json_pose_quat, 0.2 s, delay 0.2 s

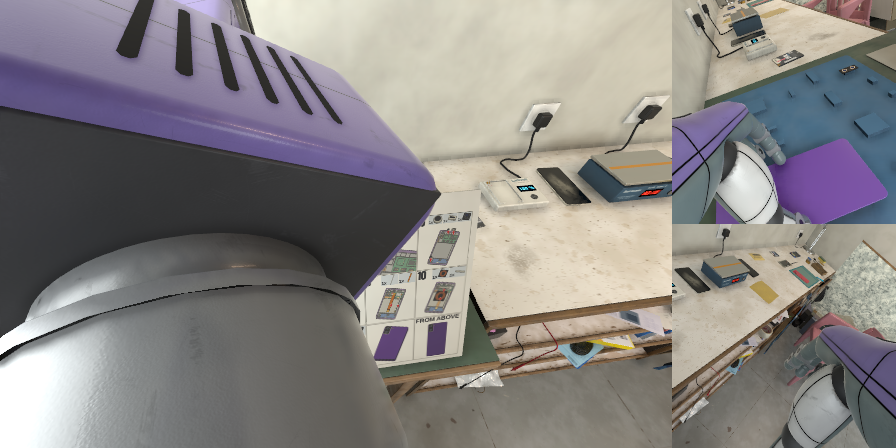R 355 -11 1254, 0 0 -100, 100 0 0, 96, tips 15 -12 123, 21 106 124, 4 106 125, -13 107 122. L 203 599 897, -6 -30 -95, -98 21 0, 37, tips 15 -10 124, 15 -81 125, 6 -44 66, -10 -42 59. Base. Head 70 50. Camera 75 73 1386, 22 61 -76, 94 -34 0
{"right": {"position": [0.355, -0.011, 1.254], "rotation": [0.001, -0.707, -0.707, 0.000], "gripper": 0.096, "thumb": [0.015, -0.012, 0.123], "index": [0.021, 0.106, 0.124], "middle": [0.004, 0.106, 0.125], "ring": [-0.013, 0.107, 0.122]}, "left": {"position": [0.203, 0.599, 0.897], "rotation": [0.119, 0.622, -0.767, 0.098], "gripper": 0.037, "thumb": [0.015, -0.010, 0.124], "index": [0.015, -0.081, 0.125], "middle": [0.006, -0.044, 0.066], "ring": [-0.010, -0.042, 0.059]}, "base": [0.000, 0.000, 0.000], "head": [1.226, 0.867]}

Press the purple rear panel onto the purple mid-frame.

{"right": {"position": [0.355, -0.011, 1.253]}, "left": {"position": [0.203, 0.599, 0.908], "rotation": [0.120, 0.622, -0.768, 0.099], "gripper": 0.022, "thumb": [0.016, -0.016, 0.124], "index": [0.016, -0.075, 0.125]}}
